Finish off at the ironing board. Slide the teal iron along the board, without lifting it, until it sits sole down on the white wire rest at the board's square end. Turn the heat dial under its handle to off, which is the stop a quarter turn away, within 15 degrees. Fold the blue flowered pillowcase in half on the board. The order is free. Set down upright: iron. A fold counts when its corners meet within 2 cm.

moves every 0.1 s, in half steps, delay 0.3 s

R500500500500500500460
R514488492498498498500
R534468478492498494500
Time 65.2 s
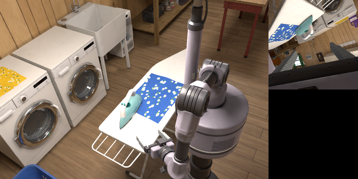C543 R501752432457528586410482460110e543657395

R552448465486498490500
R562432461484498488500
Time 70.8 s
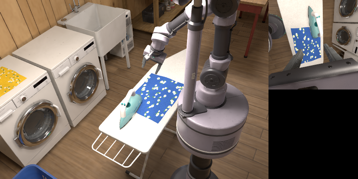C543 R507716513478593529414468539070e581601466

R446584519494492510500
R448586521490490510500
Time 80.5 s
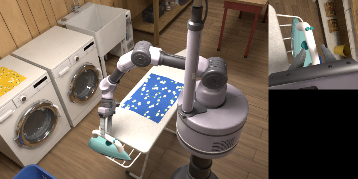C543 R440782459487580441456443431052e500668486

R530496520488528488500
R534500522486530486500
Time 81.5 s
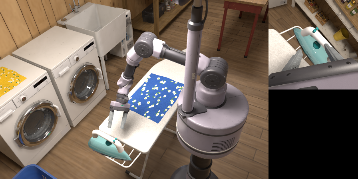C543 R454783469472572436422444472075e506663498

R534512524492532486500
R534512524492532486500
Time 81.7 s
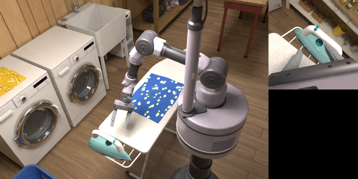C543 R458785471467570437416448485075e507663501

R534512524492530486500
R534512526492530486500
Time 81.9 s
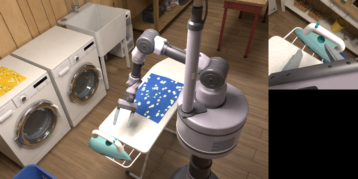C543 R462786474464570438412452497075e509663504

R534512528494532486500
R534514526494532486500
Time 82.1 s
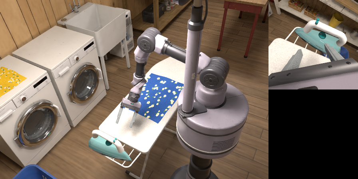C543 R465787477460570441410457510075e510663507

R536514526494532486500
R536514528496532486500
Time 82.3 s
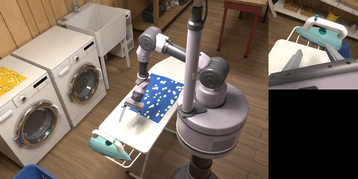C543 R469789479456570443410462522075e512663510

R536514528496532484500
R536514528496532484500
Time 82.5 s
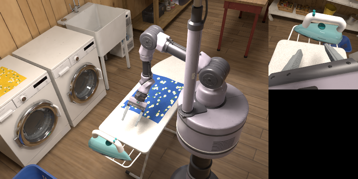C543 R473790482453571447412467534075e514663512

R538514528496532486500
R540516530496532486500
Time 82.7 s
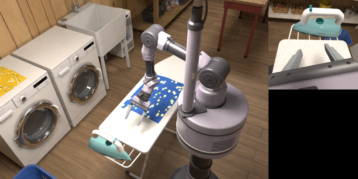C543 R477792485450572452415472545075e516663515

R540516530498532484500
R540516528498532484500
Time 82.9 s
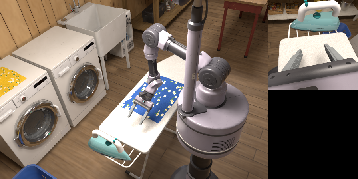C543 R481793488449574457420478556075e517663517

R540516530498532484500
R542516532500532484500
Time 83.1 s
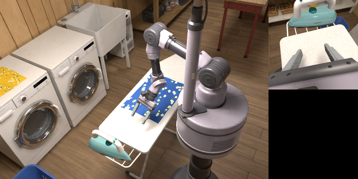C543 R486795492448576462427483566075e519663520

R542516532500532484500
R542516532500532484500
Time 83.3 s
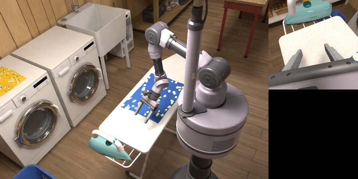C543 R490796495448579467435488575075e521663522

R544516532500532484500
R546516532500532484500
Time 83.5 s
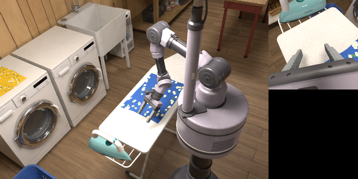C543 R495798498449582473444492583075e523663524

R544516534502532484500
R538514528502528486500
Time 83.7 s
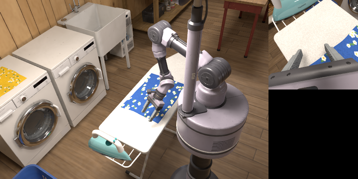C543 R500800502451584479455496589075e525664526

R528510522502522488500
R514506512
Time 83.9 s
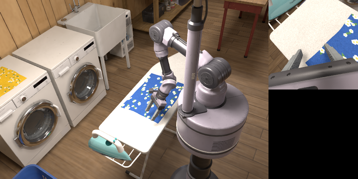C543 R505802505453587484466499594075e527664528

R504502504
hold
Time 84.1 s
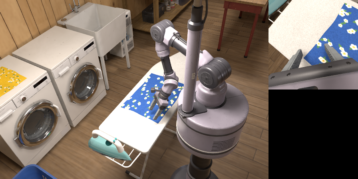C543 R510803508456589489476500597075e528665529

hold
R500520500
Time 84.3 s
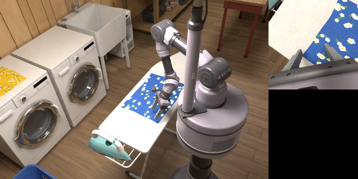C543 R512804510458590492481500598075e528665529

R502538500
R502536500
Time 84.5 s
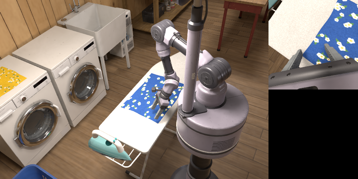C543 R512804510458591492481500598075e528665529

R500524500
R500516498
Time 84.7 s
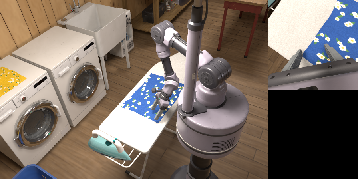C543 R512807510458591492481500598075e528666530

R500514500500500500487
R500508504
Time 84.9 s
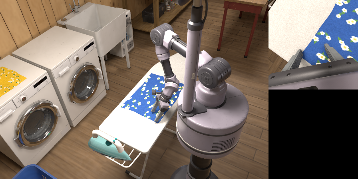C543 R512811510458591492481500598075e527671531

R500502508500502500475
R498504508
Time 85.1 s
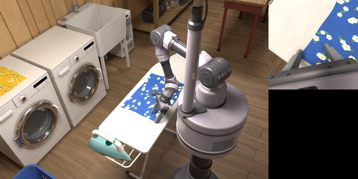C543 R512812510458591492481500598075e527673531

R498502508500500500490
R498502508502500500490
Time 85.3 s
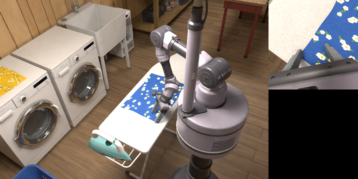C543 R512813510458591492481500598072e527674531

R498502510502500500490
R496502510500500500490
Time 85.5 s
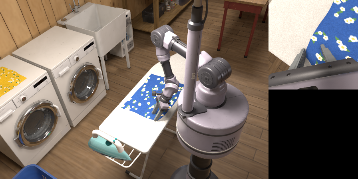C543 R512813511458591492481500598050e528674532

R496502512500500500490
R496502512500500500490
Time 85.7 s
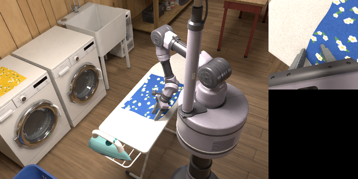C543 R512813512458591492481500598050e528674532

R498502510500500500490
R498502510
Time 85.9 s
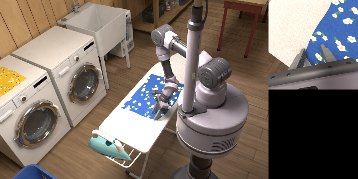C543 R511813513458591492481500598052e529673532

R498502508502500500490
R498502506502500500490
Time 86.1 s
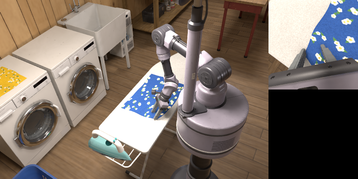C543 R511813513458590492481500598051e529673533

R498502504500500500490
R498502502500500500490
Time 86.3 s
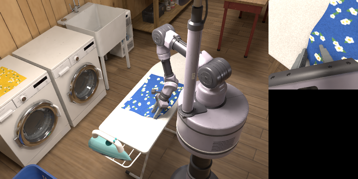C543 R511813515458590492481500598033e530673533

R500502502500500500490
R500502502502500500490
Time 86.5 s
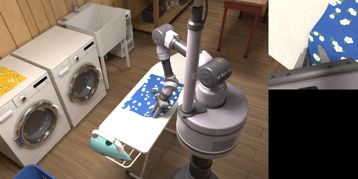C543 R511813515458591492481500598024e530673533

R498502502502500500493
R498502502500500500494
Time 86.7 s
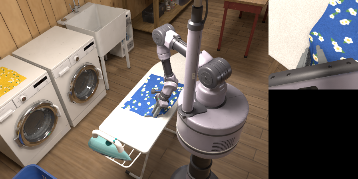C543 R511813515458590492481500598014e530673533

R500502500500500500495
hold
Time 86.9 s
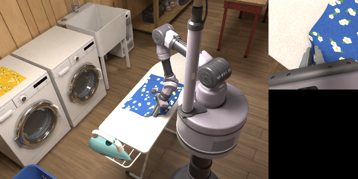C543 R511813515458591492481500598005e530673533

hold
R496482490
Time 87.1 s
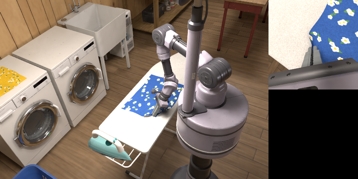C543 R511813515458591492481500598004e530673533

R496460486
R500450512
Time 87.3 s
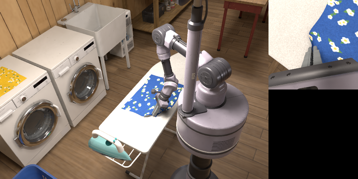C543 R511813515458591492481500598004e530673533

R506448546500502500500
R509458576498510500500
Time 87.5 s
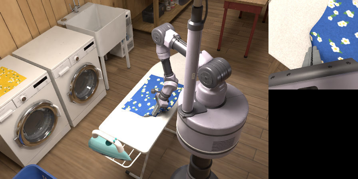C543 R511810514458591492481500598002e529671532

R507474594498520500500
R493488608500528500500
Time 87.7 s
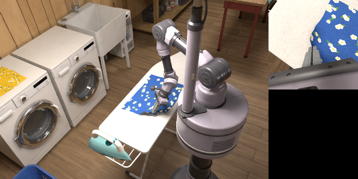C543 R511804516458591493481499598002e530665531

R481496618502534498500
R481508622502540498500
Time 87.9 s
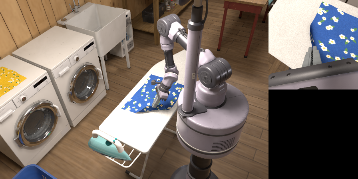C543 R512801523458590493484500599002e536660533

R489518622502546500500
R513526618502552500500
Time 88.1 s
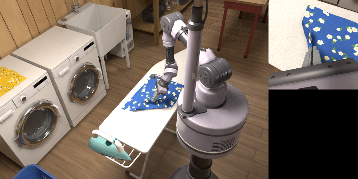C543 R511799538457590498497501600002e541658536

R541530610502556500500
R571530597504562500500
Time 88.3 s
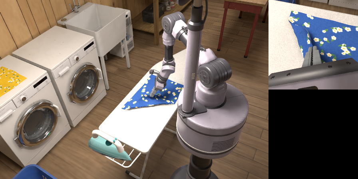C543 R509800548458591503508501600002e543659537

R597528581502568498500
R615522559502574498500
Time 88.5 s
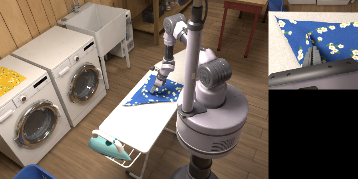C543 R512804563460591512532501595002e545663540

R622514539502578498500
R622510519502578496500
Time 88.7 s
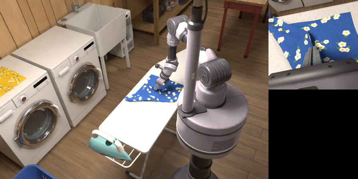C543 R521807573463590522553501585002e550666543

R616510505502574496500
R592510495502558496500
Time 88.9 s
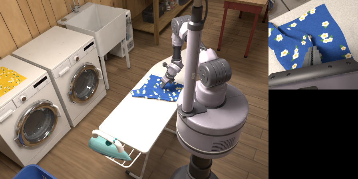C543 R530808578468590529570502572002e556668546

R566508489500540496500
R536506492500522496500
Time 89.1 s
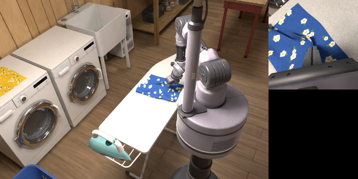C543 R546810580480590538590502543002e561668547

hold
hold
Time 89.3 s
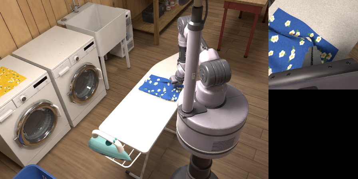C543 R554810580487590541596501528002e564669548

hold
hold
